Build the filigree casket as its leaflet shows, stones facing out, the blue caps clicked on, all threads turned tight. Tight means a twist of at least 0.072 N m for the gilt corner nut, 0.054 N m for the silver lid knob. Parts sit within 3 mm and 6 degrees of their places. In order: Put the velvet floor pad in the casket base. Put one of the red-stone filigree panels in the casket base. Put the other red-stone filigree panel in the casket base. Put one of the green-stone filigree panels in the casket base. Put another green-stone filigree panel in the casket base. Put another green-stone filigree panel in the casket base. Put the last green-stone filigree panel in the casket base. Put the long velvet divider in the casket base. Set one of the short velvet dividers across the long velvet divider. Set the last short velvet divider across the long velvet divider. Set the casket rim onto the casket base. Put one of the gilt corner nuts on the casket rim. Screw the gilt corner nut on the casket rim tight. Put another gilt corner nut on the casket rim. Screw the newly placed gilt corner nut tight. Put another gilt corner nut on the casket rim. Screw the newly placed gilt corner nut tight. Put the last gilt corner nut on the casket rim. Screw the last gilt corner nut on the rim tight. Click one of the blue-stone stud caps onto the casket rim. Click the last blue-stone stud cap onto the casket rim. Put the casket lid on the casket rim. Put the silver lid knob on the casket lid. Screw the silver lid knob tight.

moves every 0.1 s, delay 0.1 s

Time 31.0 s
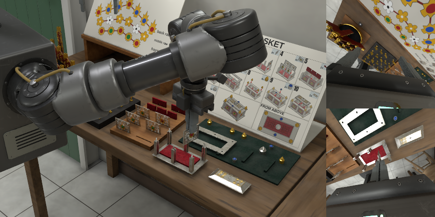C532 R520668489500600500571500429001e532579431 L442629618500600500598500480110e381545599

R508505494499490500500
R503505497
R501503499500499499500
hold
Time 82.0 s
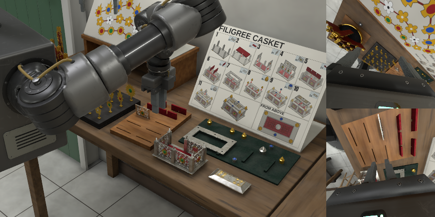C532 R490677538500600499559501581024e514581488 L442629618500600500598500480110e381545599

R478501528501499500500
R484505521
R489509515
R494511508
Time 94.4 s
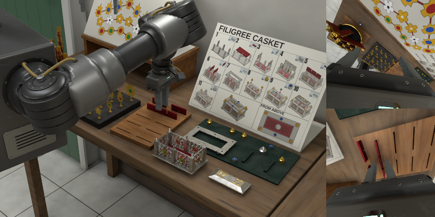C532 R498689553500600500442500418024e510594498 L442629618500600500598500480110e381545599

R500509500
R501507500
R500504500
hold
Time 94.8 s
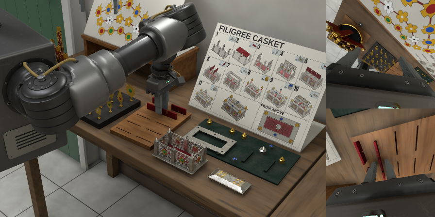C532 R498691553500600500442500418024e510596498 L442629618500600500598500480110e381545599

hold
R500500500500501500476
hold
hold
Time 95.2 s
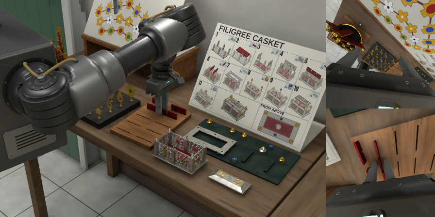C532 R498691553500600500442500419006e510597498 L442629618500600500598500480110e381545599

hold
hold
hold
R500495500
R500488499
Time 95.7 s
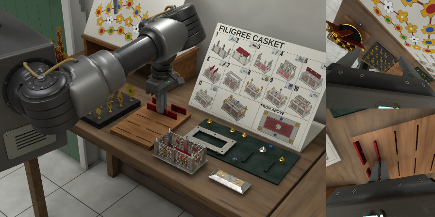C532 R498690553500600500442500419004e510596498 L442629618500600500598500480110e381545599

R501478496
R502469492
R503466486
R504469479
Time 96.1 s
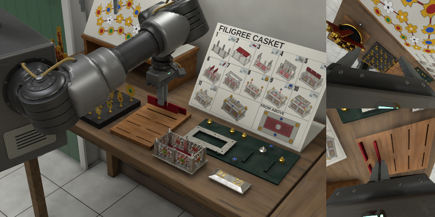C532 R499677548500600500441500419004e512588493 L442629618500600500598500480110e381545599

R507479471
R508488465500501501500e519487468
R510495457e521490463
R512499451500501500500
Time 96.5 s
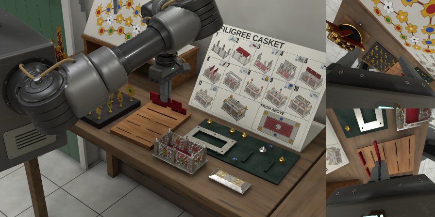C532 R502673535500600500441500419004e520582480 L442629618500600500598500480110e381545599

R512500446499501500500
R512500444499501500500
R512500448
R511500454499501500500
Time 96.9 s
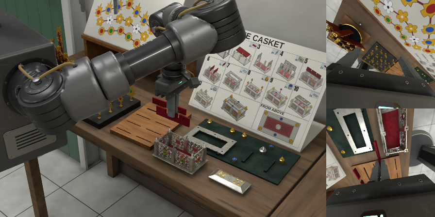C532 R508673510500600500440500420004e529582459 L442629618500600500598500480110e381545599

R509500463
R507500470500501500500
R505502478e504499477
R503504484
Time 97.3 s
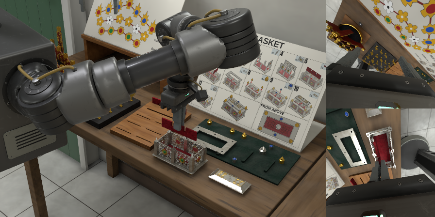C532 R510673499500600500439501421004e532582446 L442629618500600500598500480110e381545599

R502505491
R501505496
R500503499
hold
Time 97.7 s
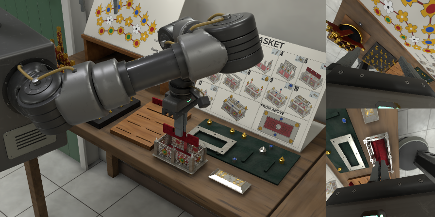C532 R511675496500600500439500421004e533583444 L442629618500600500598500480110e381545599

hold
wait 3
R500501500
R500503500
R500505500
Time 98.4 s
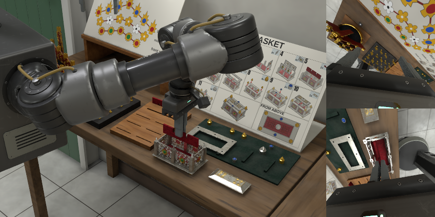C532 R511676496500600500439500421004e533584444 L442629618500600500598500480110e381545599

R500506500
R500506500
R500505500
R500505500
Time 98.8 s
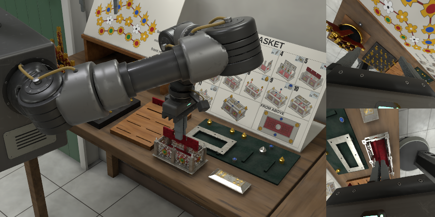C532 R511678496500600500439500421004e533586445 L442629618500600500598500480110e381545599

R500505500
R500506500
R500506500
R500505500500501500500
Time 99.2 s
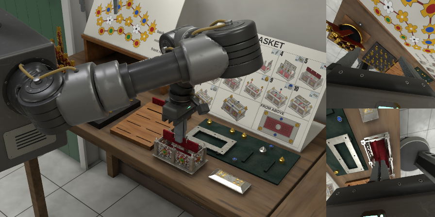C532 R511681496500600500439500421004e534587445 L442629618500600500598500480110e381545599

R500505500
R500505500500500500500
R500505500
R500505500
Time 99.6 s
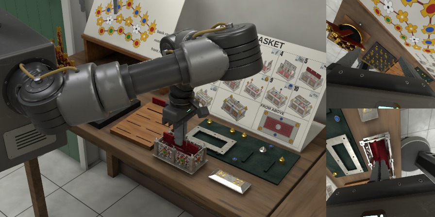C532 R511683496500600500438500421004e534589446 L442629618500600500598500480110e381545599

R500505500
R500505500
R500506500
R499506500
